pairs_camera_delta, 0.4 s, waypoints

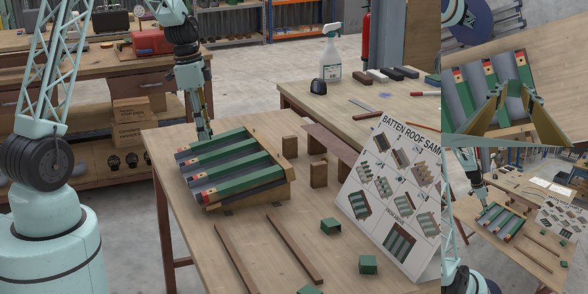R -53 -55 1905, 20 91 36, 14 -39 91, 36. Base. Camera 816, -6 -92 -38

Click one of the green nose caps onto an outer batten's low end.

position x=-57 y=+20 z=+19 rotation rx=-1.0 ry=-14.5 rz=-7.5 grip=-9 | base forward=+0 left=+0 turn_left=+0.0
